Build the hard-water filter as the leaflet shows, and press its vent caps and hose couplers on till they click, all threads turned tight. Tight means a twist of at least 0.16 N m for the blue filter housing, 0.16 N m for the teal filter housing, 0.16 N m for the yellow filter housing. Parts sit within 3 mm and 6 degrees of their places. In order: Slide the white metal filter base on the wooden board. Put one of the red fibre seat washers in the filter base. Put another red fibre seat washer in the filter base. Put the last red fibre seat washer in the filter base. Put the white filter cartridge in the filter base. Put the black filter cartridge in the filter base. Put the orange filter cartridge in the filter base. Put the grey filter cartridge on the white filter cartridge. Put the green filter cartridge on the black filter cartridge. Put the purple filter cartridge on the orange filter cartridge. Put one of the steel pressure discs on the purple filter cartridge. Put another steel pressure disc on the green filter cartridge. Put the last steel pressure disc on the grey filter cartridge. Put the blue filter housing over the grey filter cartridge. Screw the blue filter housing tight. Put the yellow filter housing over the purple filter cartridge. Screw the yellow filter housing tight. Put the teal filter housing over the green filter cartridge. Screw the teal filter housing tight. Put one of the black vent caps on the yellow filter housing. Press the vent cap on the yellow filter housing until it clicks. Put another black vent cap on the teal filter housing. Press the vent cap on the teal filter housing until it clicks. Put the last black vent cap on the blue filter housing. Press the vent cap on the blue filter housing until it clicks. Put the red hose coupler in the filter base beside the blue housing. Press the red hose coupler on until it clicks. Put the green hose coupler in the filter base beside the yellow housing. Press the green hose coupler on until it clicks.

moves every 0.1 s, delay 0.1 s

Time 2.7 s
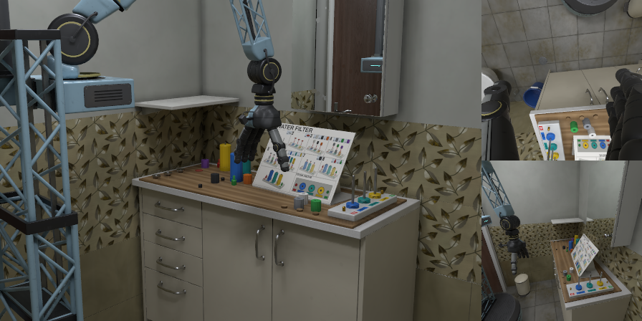C511 R521587695501600500435500576152t500408676i530590678m500590678r470590678e479412676

hold
B500500495
B500500483
B500500467
R501500498 B500500453
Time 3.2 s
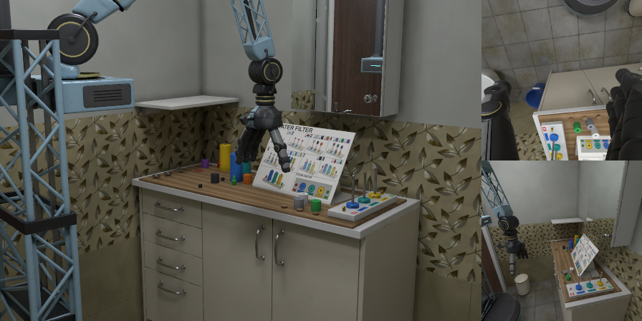C511 R522587691501600500437501578152t500408676i530590678m500590678r470590678e480412674

B500500442
R500500498 B500500436
B500500435
B500500439
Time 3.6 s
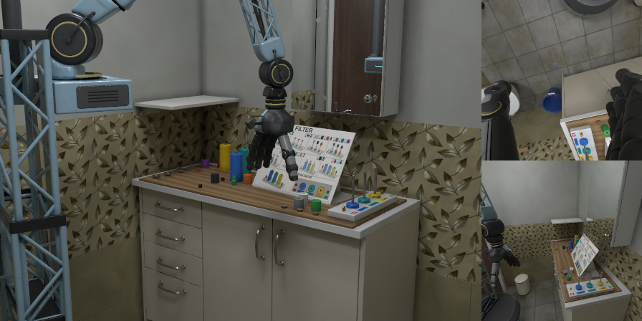C511 R529587664501600500451501587152t500408676i530590678m500590678r470590678e483412657

B500500448
B500500461
R500500502 B500500476
B502500492
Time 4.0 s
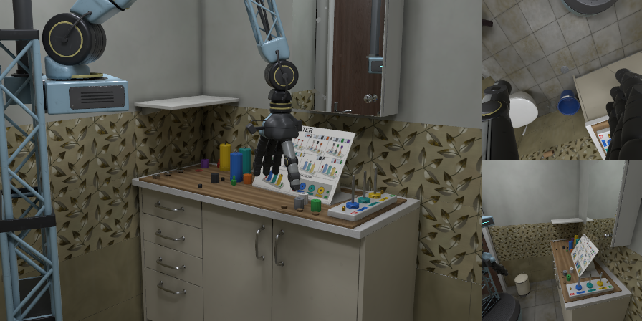C511 R530587643501600500464500593152t500408676i530590678m500590678r470590678e484412640

R500500502 B508500507
B518500519
R501500502 B529501530
B540501540
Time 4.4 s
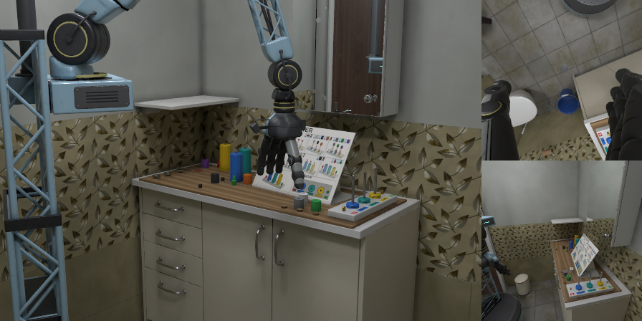C511 R534587649501600500461500592152t500408676i530590678m500590678r470590678e488412642

R501500503 B549502547
B556503554
B561504561
B566504564
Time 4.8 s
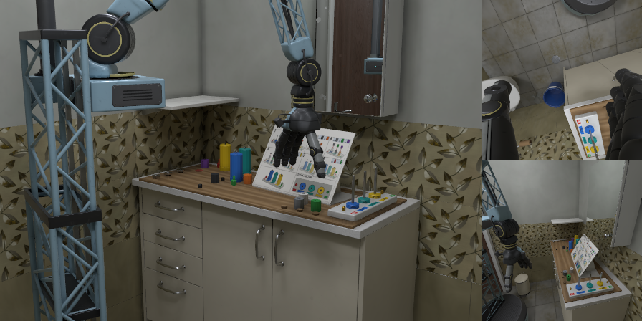C511 R551587682501600500448500585152t500408676i530590678m500590678r470590678e504411666

B569504565
B569504566
B568504566
B565504563
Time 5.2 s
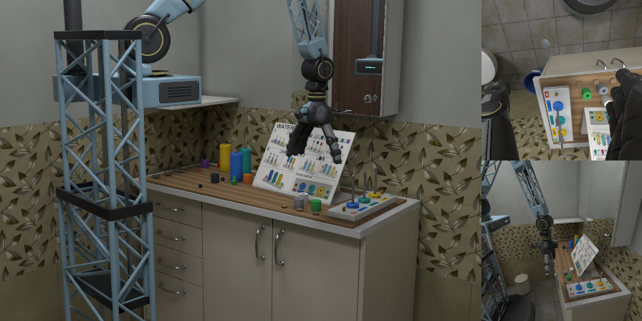C511 R566587728501600500432500574152t500408676i530590678m500590678r470590678e523411703

B560504558
B553503551
B545502541
B535502533
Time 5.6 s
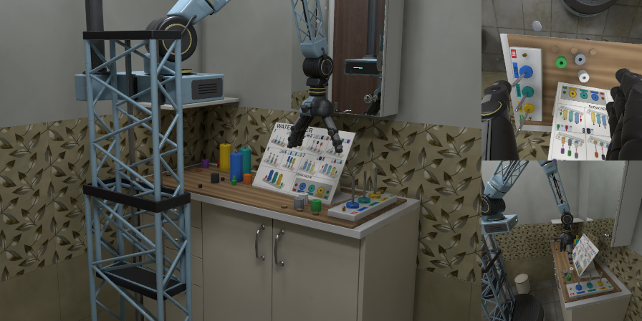C511 R571587769501600500421501562152t500408676i530590678m500590678r470590678e533412739

B525501525
R499500498 B514501513
R500499497
hold
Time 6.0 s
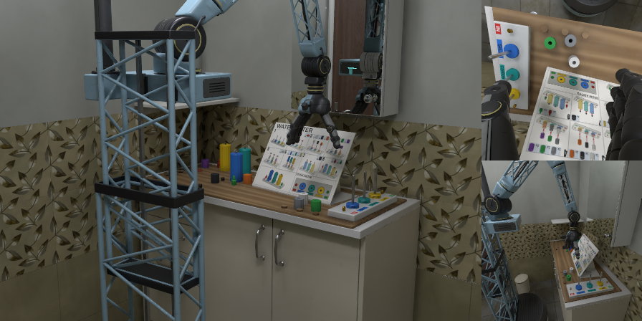C511 R572587784501600500418501557152t500408676i530590678m500590678r470590678e536412756

hold
hold
hold
hold
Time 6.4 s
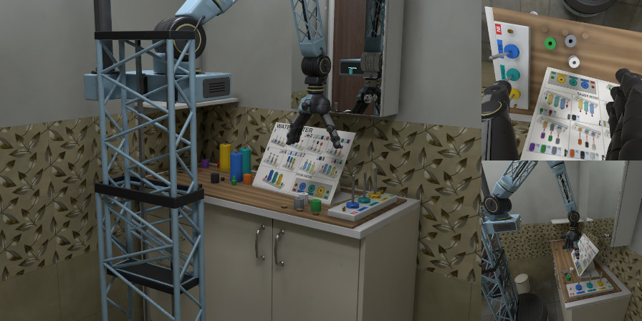C511 R572587784501600500418500557152t500408676i530590678m500590678r470590678e536411755

R500500499
hold
hold
hold
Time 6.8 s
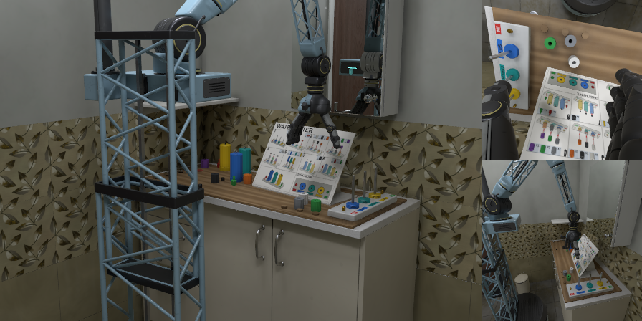C511 R572587784501600500418500557152t500408676i530590678m500590678r470590678e536412755

B500500500
Ri500505498r500505498
Ri500516492r500516492
Ri500522488r500522488
Ri500522486r500522486
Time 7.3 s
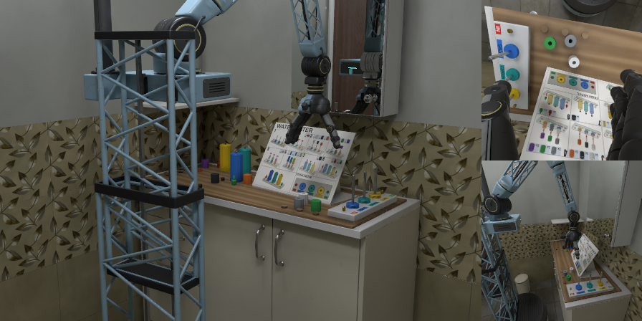C511 R572587784501600500418500557152t500408676i530600674m500590678r470600674e536412755

Ri500516489r500516489
Ri500512491r500512491
Ri500508494r500508494
Ri500505496r500505496
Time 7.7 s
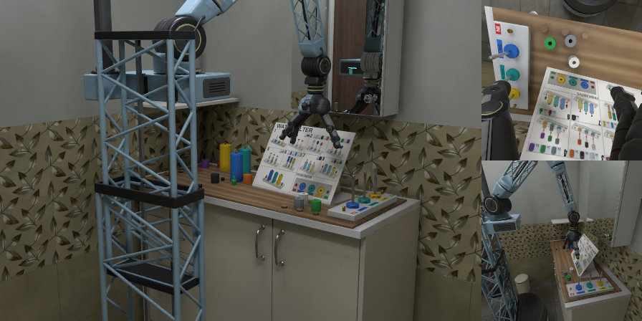C511 R572587784501600500418500557152t500407676i530621660m500590678r470621660e536412755

Rt500502500m500499500
R502496498500497500500t500505500i500501499m500495500r500501499
R504493496499494501500t500508500m500492500
R506495495499491501500t500509500m500491500
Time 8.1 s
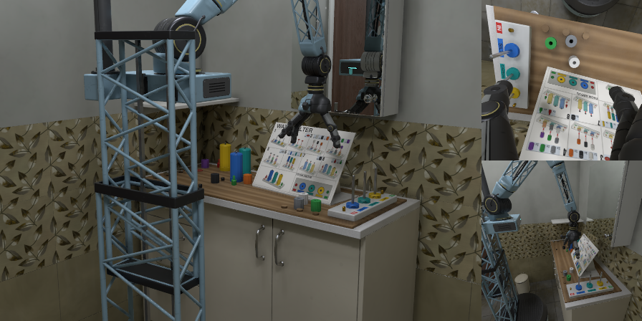C511 R572586783501600500416500554152t500411676i530624657m500586679r470624657e536411755

R507499495499490501500t500510500m500490500
R507502495498490501500t500509499m500490499
R508504495498490500500t500508499m500490499
R508505494499490500500t500506500m500490500
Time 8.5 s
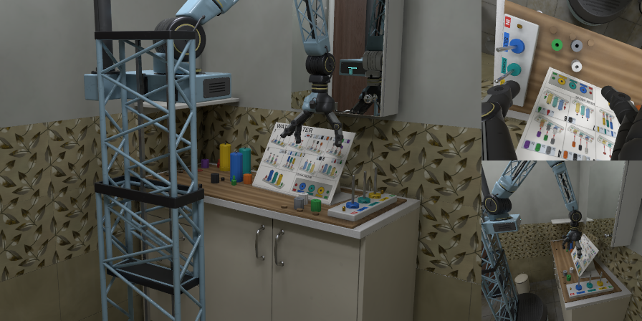C511 R575586781499600498409500541127t500423676i530624657m500573678r470625657e538411752

R507505493499490501500t500506500m500490500
R507505493498490501500t500507500m500489500
R507504495498489500500t500508500m500489500
R507504496499489500500t500508500m500489500
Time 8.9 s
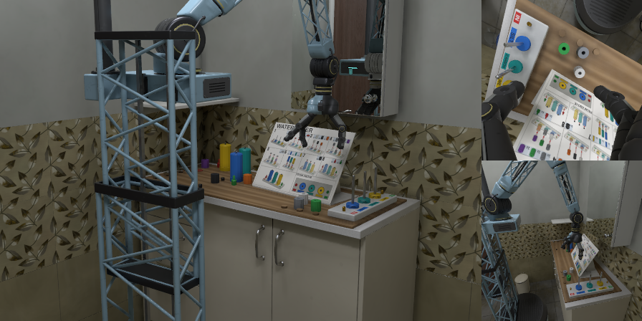C511 R578588778499600495404500527107t500430676i530624657m500560678r470625657e541414750

R506504494499490500500t500508500m500488500
R507505493498490500500t500509500m500488496
R507505494498490500500t500509500m500488491
R507505495498490500500t500509499m500489486
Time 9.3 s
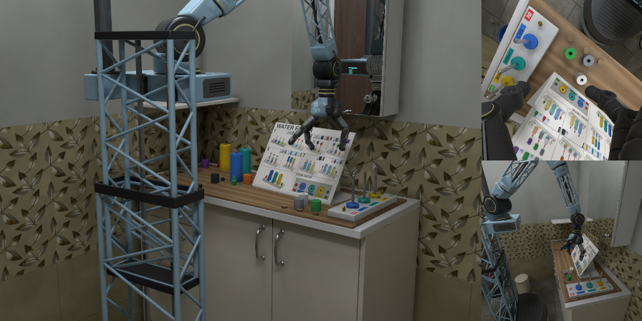C511 R581590776500600493401500512083t500439676i530624657m500545676r470625657e543416749

R507504495498490500500t500509499m500490486
R507505494499490500500t500509499m500491491
R507506494499489500500t500510494m500491496
R507506494498489500500t500511489m500497499
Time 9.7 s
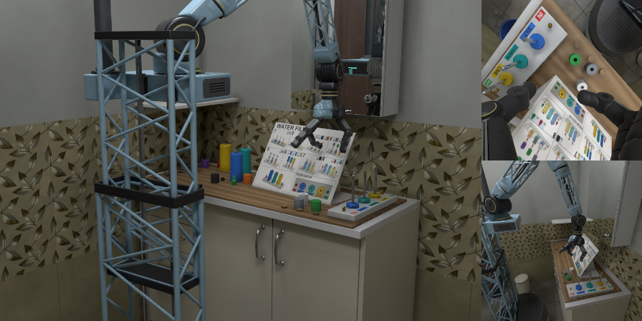C511 R584592774501600491400500496059t500449675i530624657m500532661r470625657e546418748

R506505494498490500500t500511485m500496500
R506505495498490499500t500510487m500497500
R507505494498490499500t500510492
R507505494498490499500t500508497
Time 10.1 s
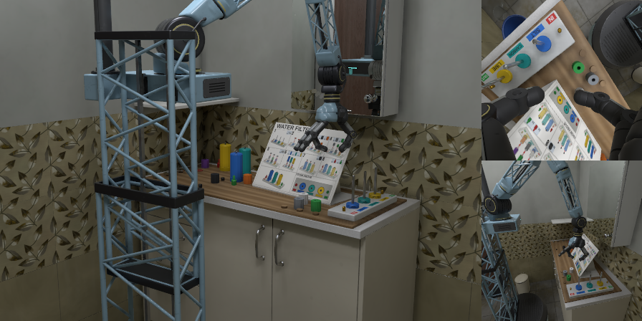C511 R587594771503599488402500481039t500464659i530624657m500527660r470625657e548421748

R507505494499490500500t500506500
R506505495499489500500t500499503i500498502m500491497r500498502
R507505494498489499500t500502501i500501500m500499500r500501500
R507505494498490499500t500502500
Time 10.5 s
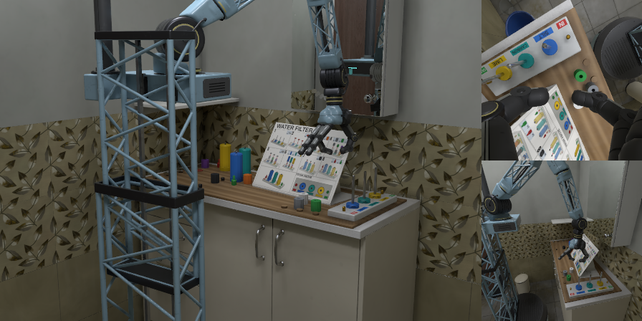C511 R590597768505599486406500465029t500469659i530624658m500522659r470624658e549423747

R506505495499490499500t500503499m500504501
R506505494499490499500
R506505493498490499500
R507505494498490499500
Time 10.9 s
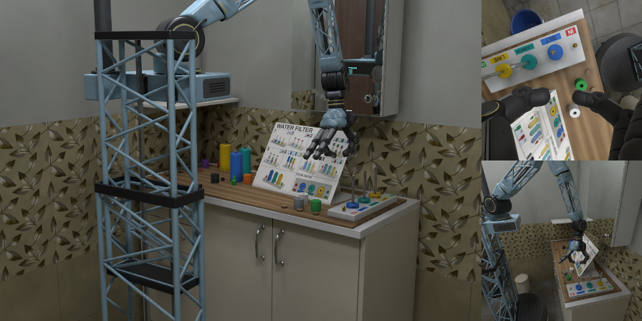C511 R593599766508599485412500452030t500472658i530624657m500525660r470624657e550424748

R507506495499489499500e500504507
R507506494499489499500e500504507
R506505494499490499500e500503506
R507505494499490498500e500503504
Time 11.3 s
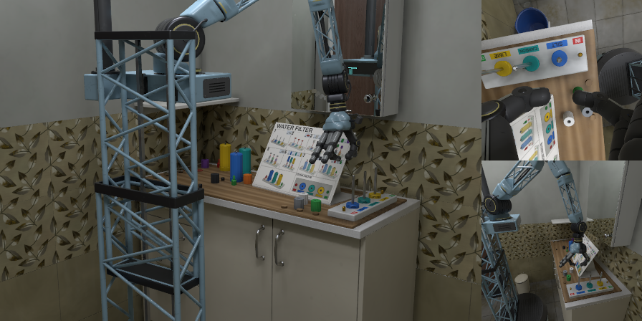C511 R596601763512598485421500438030t500472658i530624658m500525660r470624658e551426750

R507505494499490498500e500504505
R506506494498490499500e500504506
R506505494498490499500e500504507
R506506494499490498500e500504507
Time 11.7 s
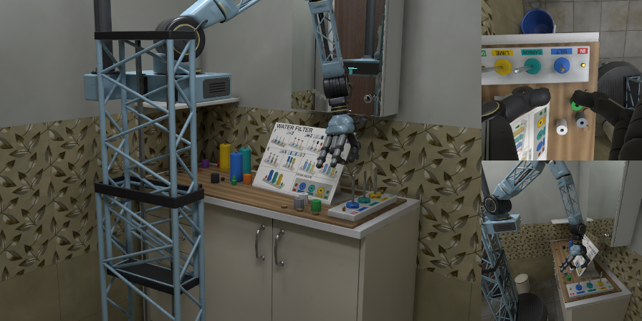C511 R599604761516598485431500427030t500472658i530624658m500525660r470624658e551428751

R507506494499489498500e500504508
R506506493499489498500
R507505494499490498500
R506505494499490499500e501505503
